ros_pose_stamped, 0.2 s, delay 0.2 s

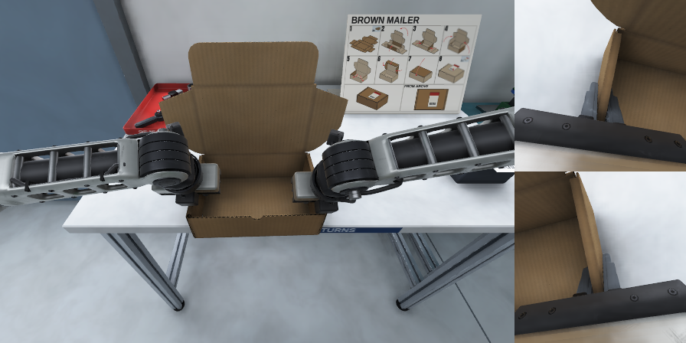R 433 -119 824, 45 2 -89, 3 -100 0, 10. L 445 127 834, 47 1 -88, 3 -100 0, 9. Base. Head 0 45. Camera 119 0 1222, 71 0 -71, 0 -100 0
right_pose: {position: {x: 0.4334, y: -0.1188, z: 0.8238}, orientation: {x: -0.972, y: -0.013, z: -0.233, w: 0.006}}
right_gripper: {position: 0.0098}
left_pose: {position: {x: 0.4451, y: 0.1267, z: 0.8340}, orientation: {x: -0.969, y: -0.015, z: -0.245, w: 0.003}}
left_gripper: {position: 0.0094}
base: {forward: 0.0000, left: 0.0000, turn_left: 0.000}
head: {pan: 0.002, tilt: 0.789}

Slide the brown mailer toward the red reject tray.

right_pose: {position: {x: 0.4343, y: -0.1196, z: 0.8137}, orientation: {x: -0.970, y: -0.014, z: -0.242, w: 0.004}}
right_gripper: {position: 0.0095}
left_pose: {position: {x: 0.4464, y: 0.1266, z: 0.8138}, orientation: {x: -0.970, y: -0.014, z: -0.242, w: 0.004}}
left_gripper: {position: 0.0064}
base: {forward: -0.0001, left: 0.0000, turn_left: 0.000}
